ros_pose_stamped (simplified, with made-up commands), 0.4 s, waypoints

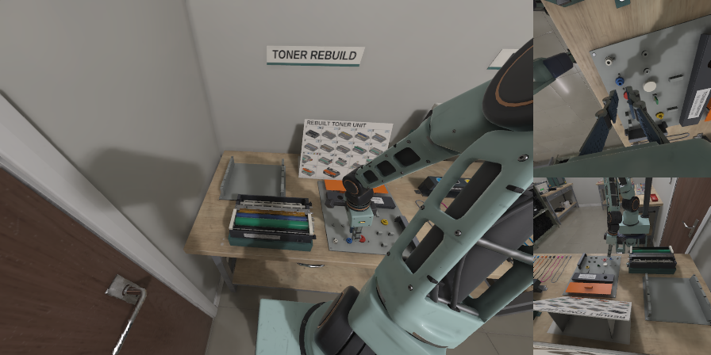R 349 -157 953, 0 -27 -96, 100 0 -1, 20. Base. Camera 1 142 1561, 71 6 -70, 8 -100 0
pose: {position: {x: 0.3488, y: -0.1566, z: 0.9527}, orientation: {x: 0.699, y: 0.701, z: -0.099, w: 0.096}}
gripper: {position: 0.0204}
base: {forward: 0.0000, left: 0.0000, turn_left: 0.000}

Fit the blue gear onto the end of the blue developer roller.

pose: {position: {x: 0.3471, y: -0.1563, z: 0.9216}, orientation: {x: 0.698, y: 0.702, z: -0.100, w: 0.096}}
gripper: {position: 0.0199}
base: {forward: 0.0003, left: 0.0004, turn_left: 0.000}
